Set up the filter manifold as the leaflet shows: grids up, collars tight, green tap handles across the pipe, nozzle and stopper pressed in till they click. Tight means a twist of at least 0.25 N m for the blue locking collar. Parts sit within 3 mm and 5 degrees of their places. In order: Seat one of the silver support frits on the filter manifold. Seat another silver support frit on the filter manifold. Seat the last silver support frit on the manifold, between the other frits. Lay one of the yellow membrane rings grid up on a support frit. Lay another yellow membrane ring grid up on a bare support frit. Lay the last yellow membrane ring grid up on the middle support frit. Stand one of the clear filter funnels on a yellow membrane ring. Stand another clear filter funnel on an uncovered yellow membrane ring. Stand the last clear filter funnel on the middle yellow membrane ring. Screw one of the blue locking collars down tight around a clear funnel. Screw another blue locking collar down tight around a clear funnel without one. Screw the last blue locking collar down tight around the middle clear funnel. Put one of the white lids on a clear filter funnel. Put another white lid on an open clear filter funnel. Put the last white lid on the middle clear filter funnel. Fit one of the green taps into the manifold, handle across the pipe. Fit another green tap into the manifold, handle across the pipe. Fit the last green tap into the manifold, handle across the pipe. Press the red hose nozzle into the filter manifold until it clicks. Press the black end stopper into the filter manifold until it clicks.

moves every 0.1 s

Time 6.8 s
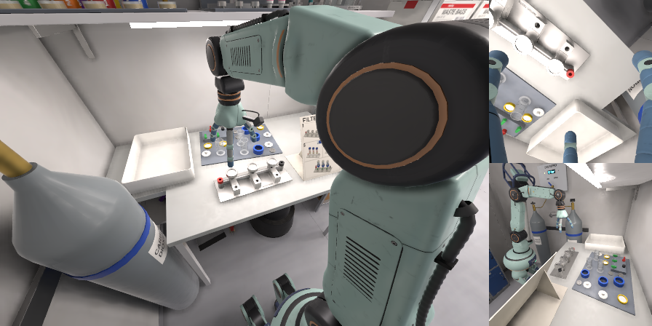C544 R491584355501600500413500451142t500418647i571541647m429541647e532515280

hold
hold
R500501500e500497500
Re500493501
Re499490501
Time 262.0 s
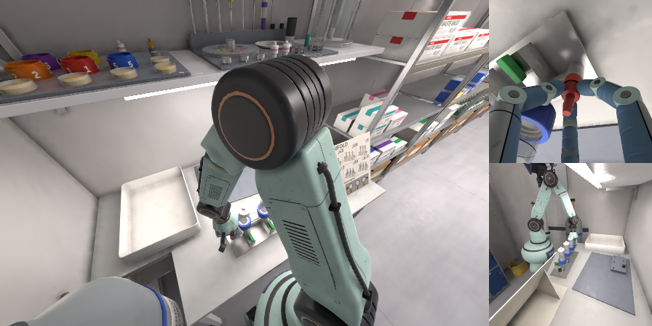C544 R489662320516598510414509550019t500484645i515509645m484508646e508523292

Rt500496499i503502499m497502499
Ri502501500m498501500
Rt500498500i502501500m498501500
Rt500497501i503501501m498502501
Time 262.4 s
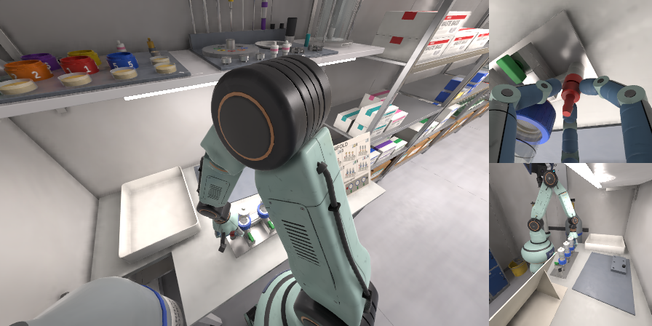C544 R489663320516598510414509550026t500480645i518511645m481510645e508523292

R499494500t500497501i503502501m497502501
R498484500t500496501i503502501
R493473500t500497501i502501501
R484465501500500501500t500498501i502501501m499501501
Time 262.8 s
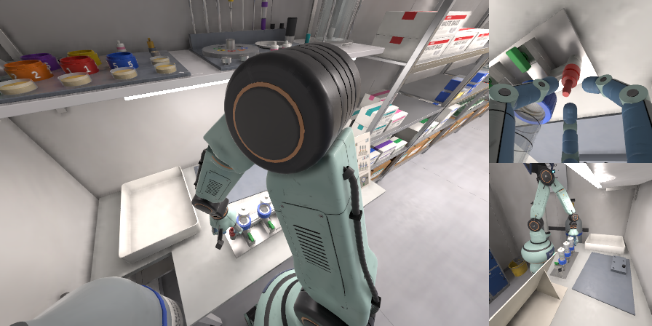C544 R486654320516598510414509550033t500475646i521512646m479512646e512520288

R473469506499499503500
R462480513499498504500
R459492527500498504500
R463500542500498505500
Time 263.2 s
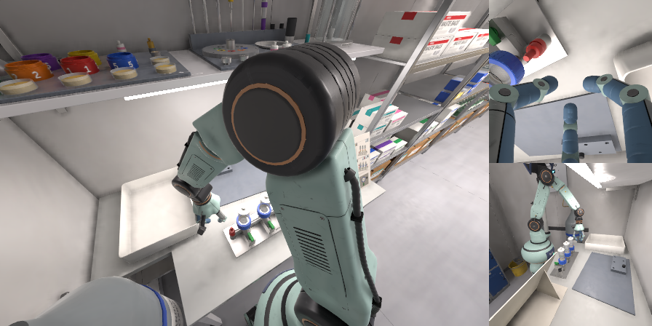C544 R470646329510599510413504548034t500475646i521513646m478512647e512519287

R473504553500498506500
R483506560500498506500
R492508564500498506500
R497509564501497507500
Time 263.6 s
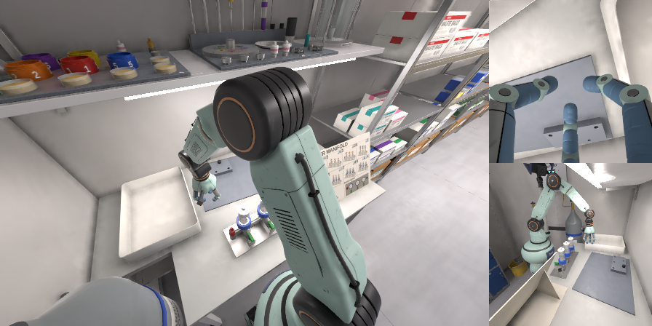C544 R463649355501600508411497545034t500475646i521513646m478512647e506528301

R500509565501497507500
R502509565501498507500
R502509565502498507500
R502509565502498507500
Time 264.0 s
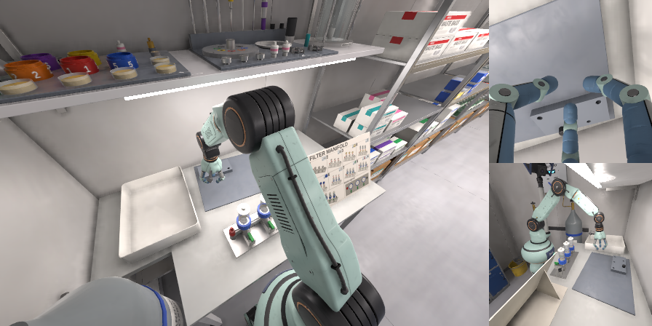C544 R463653382491599509410488542034t500475646i521513646m478512647e506538316

R502509564501498507500
R502510565501498506500
R502510565502498506500
R501509562502498505500
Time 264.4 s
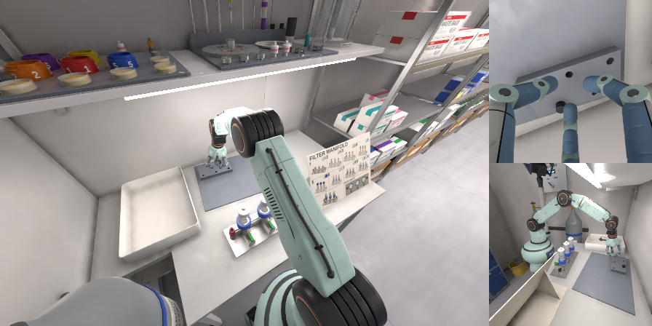C544 R463656410482598508410480539034t500475646i521513646m478512647e507556332

R501509555501498504500
R501510546501499504500
R501511535
R500512522
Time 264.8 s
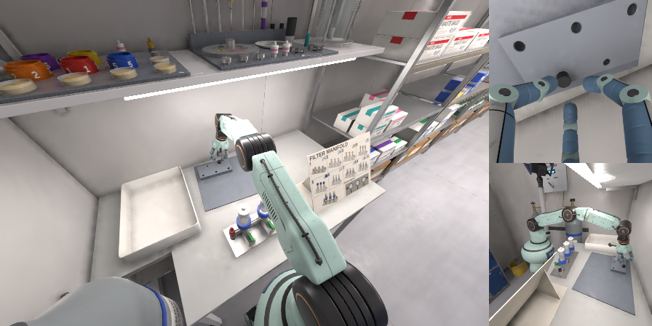C544 R462660428478597508410477538034t500475646i521513646m478512647e508580344

R500510512
hold
R501501502
hold
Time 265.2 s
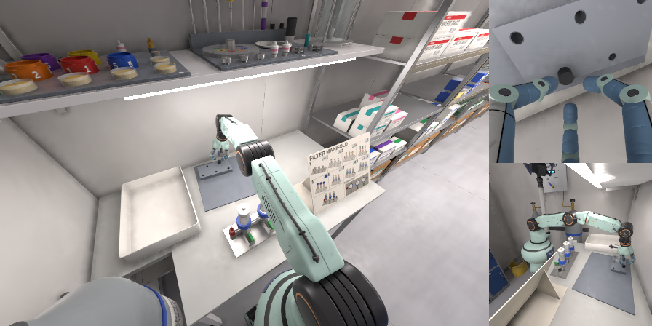C544 R463662431478597509410476538034t500475646i521513646m478512647e508588345

hold
R499509500500503500500
R499517500500506500500
R500519500501505500500
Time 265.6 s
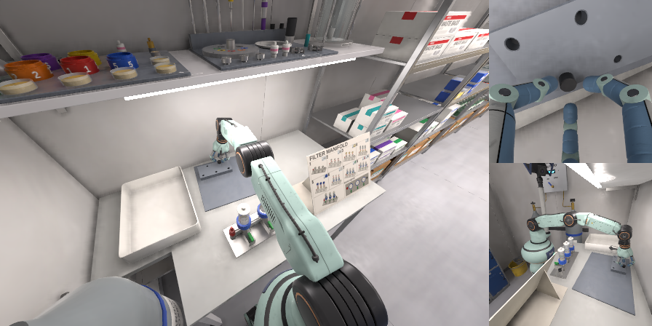C544 R463667431479597510413476542034t500475646i521513646m478512647e508589345

R500515500
R500509500
hold
hold
Rt500510501i490494500m510494500
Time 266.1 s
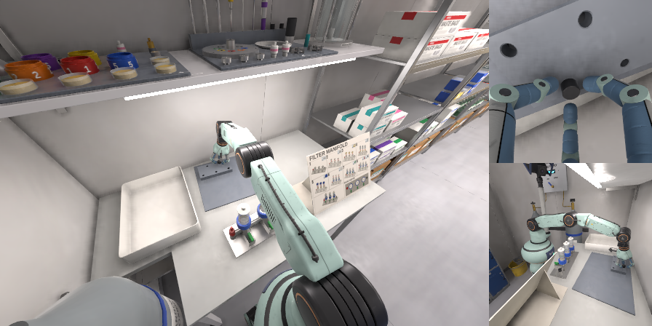C544 R463669431479597511413476543033t500476646i521513646m478512647e508589346

hold
Rt500505501i495497500m505497500
Rt500508496i487492493m514492493
Rt500520487i473484480m527485480
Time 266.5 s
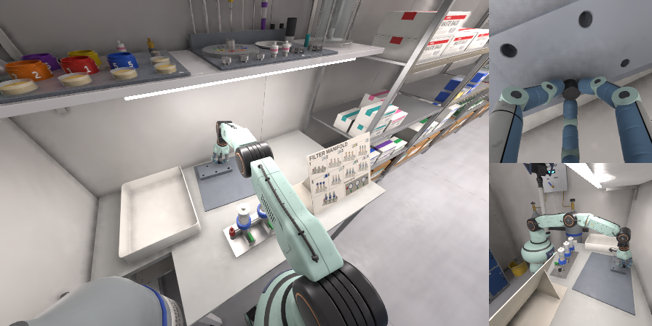C544 R463670431479597511413476543019t500484647i516509647m485508647e508589346

Rt500528480i465479469m535480469
R500495501t500529480i464479468m536480468
R500485501t500529480i463479467m536480467
R504476497500499501500
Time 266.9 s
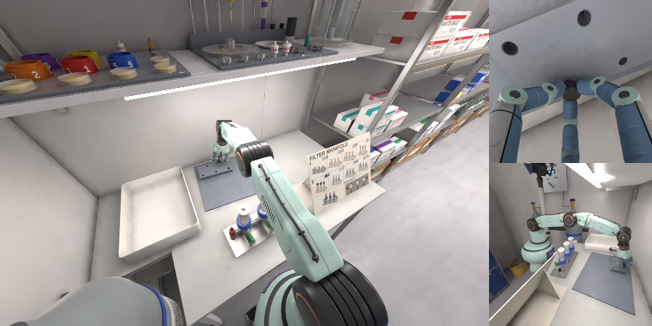C544 R463667431479597511413476543015t500486645i515508646m487507646e508588345

R513470490500498501500i463479466
R526470481500496500500
R538474471500493499500
R546477465499491499500
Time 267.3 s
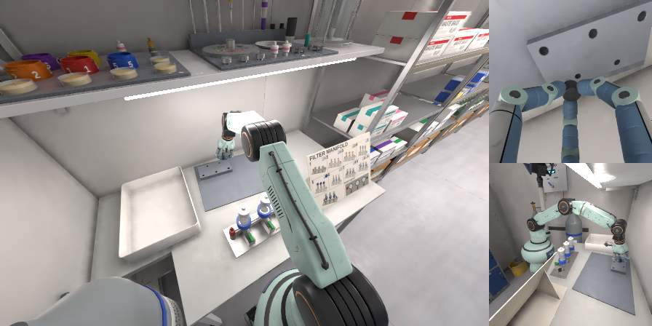C544 R473655423477597510411475537015t500486645i514508646m487507646e514564340

R549479463499490500500
R549480464499489500500
R548481464499487499500
R548481464499486499500
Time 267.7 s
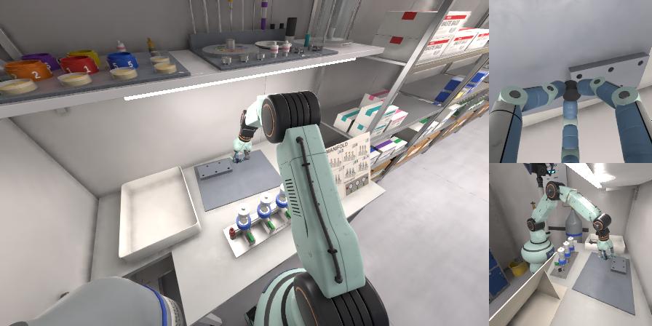C544 R494647406476597507406475522015t500486645i514508646m487507646e526543329

R548481464499486499500
R548480464499486499500
R548481464499485499500
R549481464499485499500
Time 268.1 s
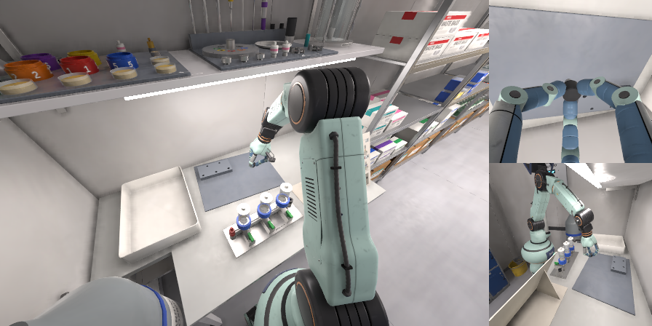C544 R515638390475597502403475502015t500486645i514508646m487507646e536530318

R549480464499485499500
R549480464499485499500
R549481465499485499500
R548483465499485499500
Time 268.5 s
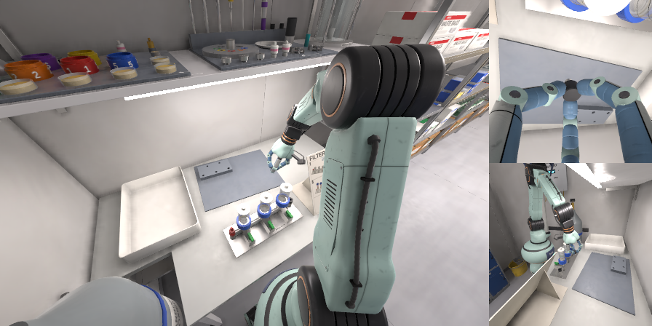C544 R536630374476597497405475481015t500486645i514508646m487507646e543521305

R546485466499486499500
R540496471498487499500
R533512476498488499500
R522531485499489499500
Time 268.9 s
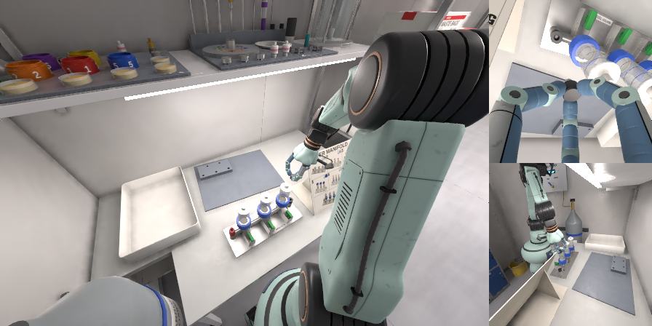C544 R553629361477597491411475463015t500486645i514508646m487507646e548518299

R511546494500490499500
R504550498500492499500
R501545500500494499500
R500534500
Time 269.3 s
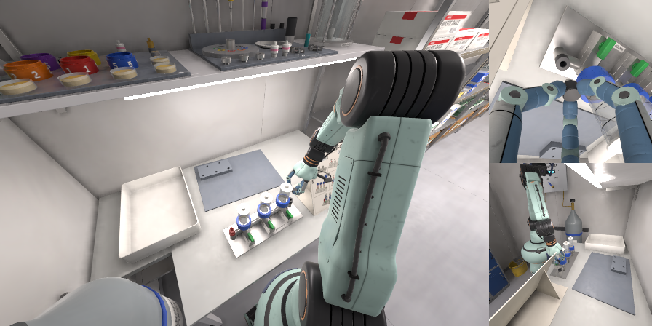C544 R556649359479597488416476452015t500486645i514508645m487507646e552525310

R500524500500499500500
R500514500
hold
R500501500
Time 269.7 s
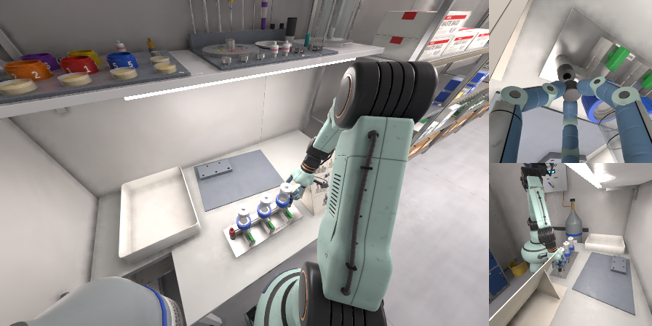C544 R556656359479597488416475451015t500486645i514508645m487507646e553528315

hold
hold
R500501500
R499503500
R499505500
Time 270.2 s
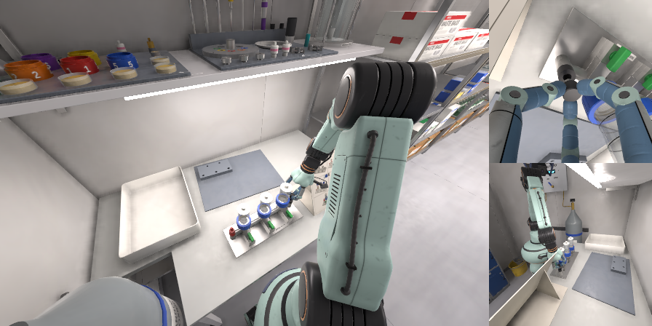C544 R556657359479597488416476451015t500486645i514508645m487507646e553528315

R499506500t501528481i463478466m537481468
R499506500501500499500
R499505499501500498500
R499505499502500497500
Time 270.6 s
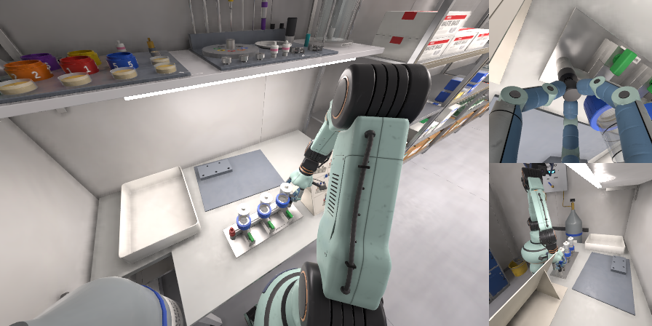C544 R555659359481598489416478451015t500486645i515508646m487508646e553529316

R499505499502500497500
R499505500501500497500
R500506500
R500506500
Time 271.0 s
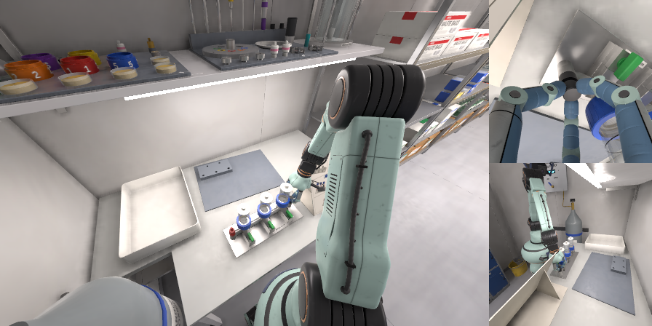C544 R555662359484598490415481451015t500486645i515507646m488508645e552529317

R500505500
R500505500t501528481m535479468
R500508500
R500510499
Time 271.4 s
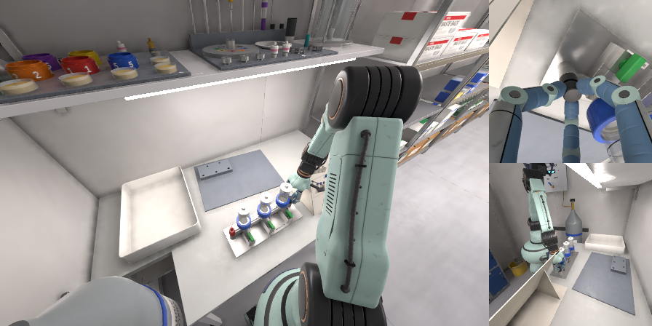C544 R555663359484598491415481451015t500486644i515508645m488509645e552530318

R500511499i462480467m535478467
R500511499
R500511499
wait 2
R500507499
R500504499
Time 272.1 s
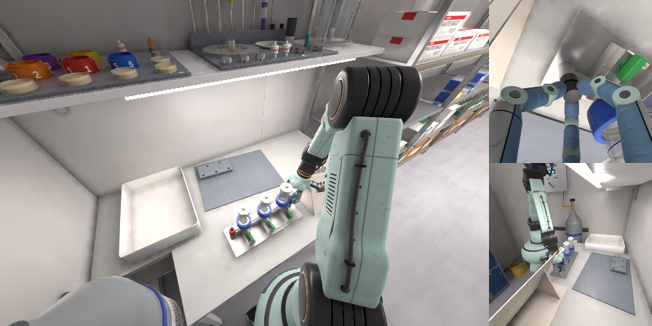C544 R555663359484598490415481451015t500487644i515508645m488509645e552530318

R500501499
R500498499
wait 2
Rt500522486i470484478m529483477
Rt500508496i488494494m511493494
Rt500499500i501500500m499500500
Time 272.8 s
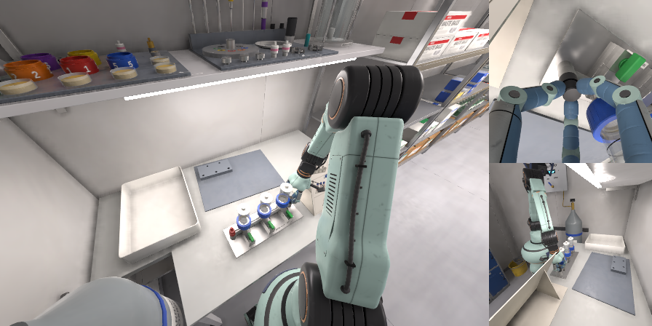C544 R555662359484598490415481451016t500485645i516507645m487508646e552530317

Rt500497500i502502500m498501500
Rt500496500i504502500m496502500
Rt500493500i505504500m493504500
Rt500493501i504504501m492504500
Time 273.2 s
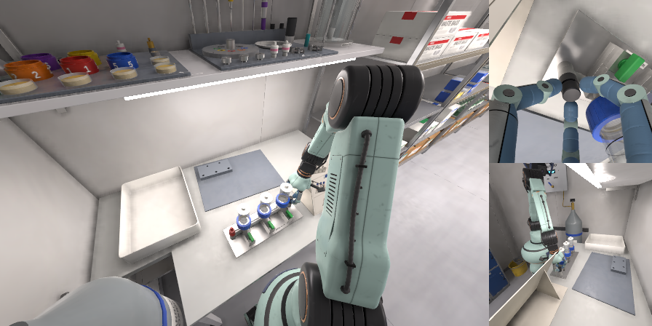C544 R555662359484598490415481451028t500479645i520510646m481511646e552530317

Rm495502501
R500498500
R500489500t500499501
R500478500
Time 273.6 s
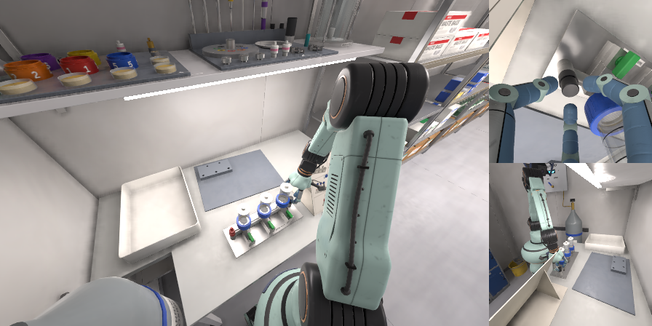C544 R555659359484598490415481451034t500475646i522513646m478513647e551529316

R500463500500502500500
R500450500500505499500
R499442500500510496500
R499439500500515494500
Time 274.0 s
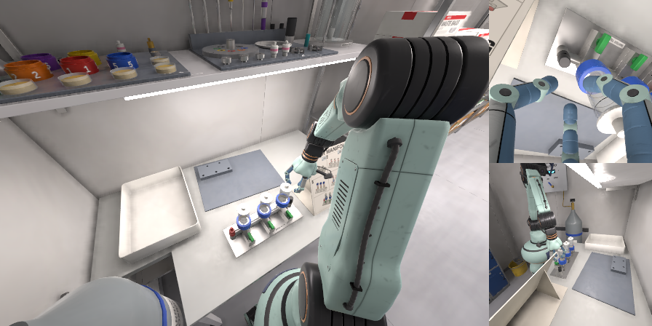C544 R555637359487599493409485460035t500475647i522513646m478513647e548520302

R498440498501519494500
R496446493501520493500
R491461480501520493500
R485476467502518494500
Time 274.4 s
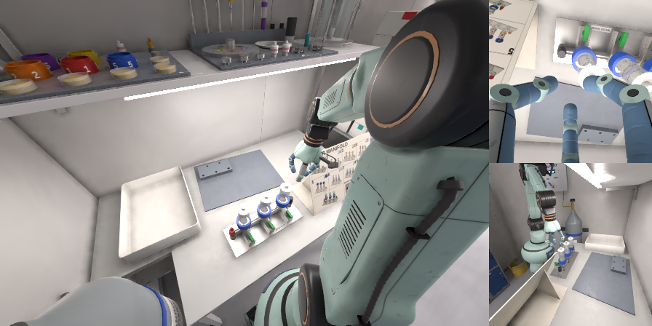C544 R553617352496600498401496489035t500475647i522513646m478513647e543512282

R483488462502514495500
R485494465501509497500
R488498474
R492500482
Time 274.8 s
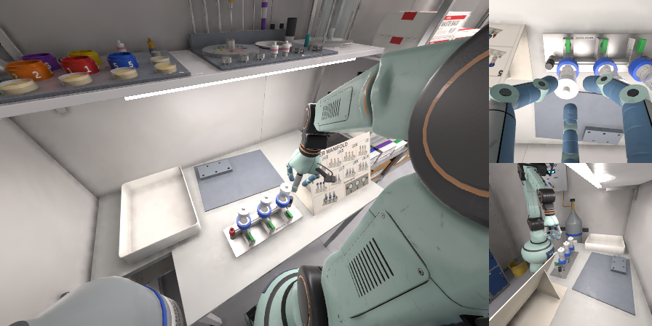C544 R547614339500600501400500500035t500475647i522513646m478513647e540510265

R496500491
hold
hold
hold
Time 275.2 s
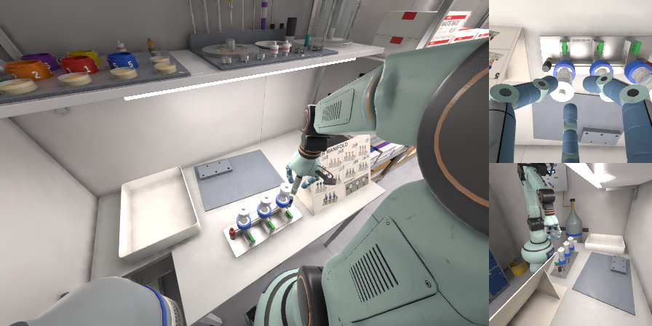C544 R546614338500600500400500500035t500475647i522513646m478513647e540510262

hold
hold
hold
hold
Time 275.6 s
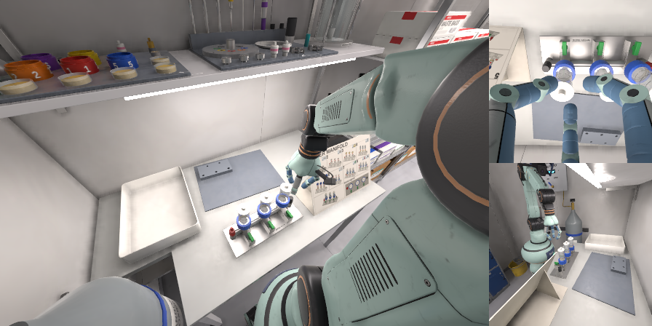C544 R546614338500600500400500500035t500475647i522513646m478513647e540510262

hold
hold
hold
hold
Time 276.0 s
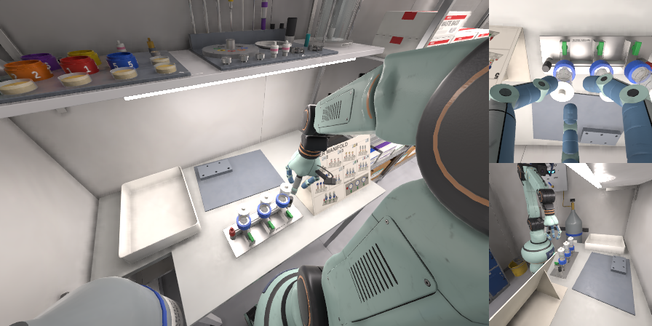C544 R546614338500600500400500500035t500475647i522513646m478513647e540510262

done
